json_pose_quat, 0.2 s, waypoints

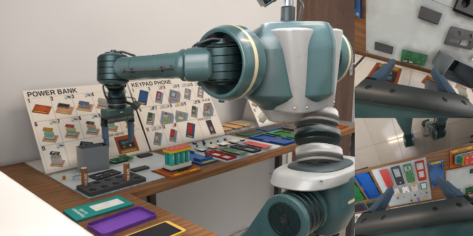R 347 -140 217, 0 0 -100, 0 100 0, 110. L 577 202 75, 0 -1 -100, -6 100 -1, 94. Base. Camera -625 949 402, 75 -64 -17, -65 -76 -2
{"right": {"position": [0.347, -0.140, 0.217], "rotation": [0.000, 0.000, -1.000, 0.000], "gripper": 0.110}, "left": {"position": [0.577, 0.202, 0.075], "rotation": [0.001, 0.029, -1.000, 0.003], "gripper": 0.094}, "base": [0.000, 0.000, 0.000]}

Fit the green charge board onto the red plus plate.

{"left": {"position": [0.577, 0.202, 0.047], "rotation": [0.001, 0.029, -1.000, 0.002]}}
